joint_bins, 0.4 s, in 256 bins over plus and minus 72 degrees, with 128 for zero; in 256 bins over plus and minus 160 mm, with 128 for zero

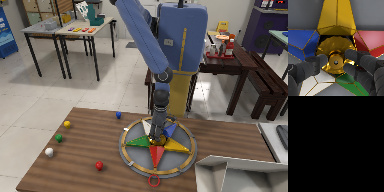R joints 122 4 -145 102 -34 22 -162, 760 0 70, 0 1 -100, 97 -25 0, 31, tips 0 -28 176, 15 26 178, -15 26 178. Torso joints 637. Base. Camera 1482 83 830, -80 -19 -57, -24 97 1

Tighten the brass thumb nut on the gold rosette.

128 128 128 128 128 128 128 48 128 130 128 128 126 128 128 126 128 128 128 128 128
